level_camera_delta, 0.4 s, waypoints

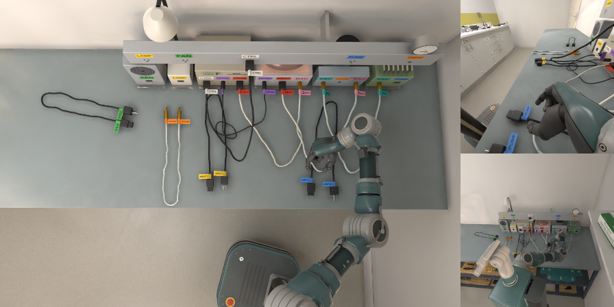R 305 1216 113, -9 78 -62, -99 -1 14, 24, tips 15 20 124, 15 74 125, 6 44 74, -10 40 66, -21 39 60. Base. Camera 2125, 0 99 13, 100 0 0

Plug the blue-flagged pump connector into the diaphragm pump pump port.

R494542449498503502499t500500500i500499500m500500500r500500500l500500499 B500500500
